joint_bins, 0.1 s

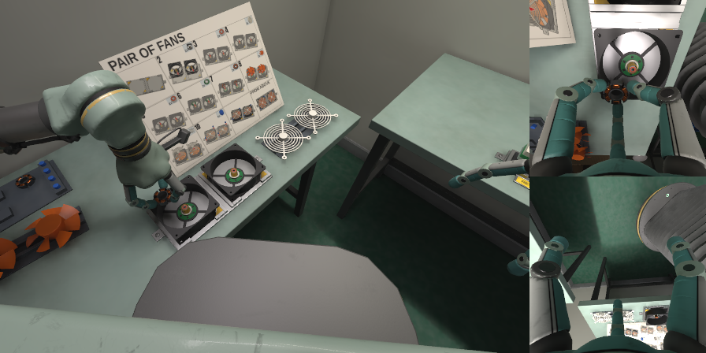R joints 110 80 -91 137 -118 125 91, 298 -356 195, 0 0 -100, -24 97 0, 142, tips 0 -82 147, 71 41 147, -71 41 147. L joints 75 57 -76 135 -136 119 -64, 355 248 82, 0 1 -100, -17 -99 -1, 36, tips 0 24 147, 23 -13 147, -23 -13 147. Torso joints 319. Base. Camera 97 5 543, 57 5 -82, 8 -100 0

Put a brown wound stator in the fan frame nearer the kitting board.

128 128 128 128 128 128 128 255 128 128 128 128 128 128 128 128 128 125 126 126 128 125 126 130 37 128 128 128 128 128 128 128 128 128 128 128 128 128
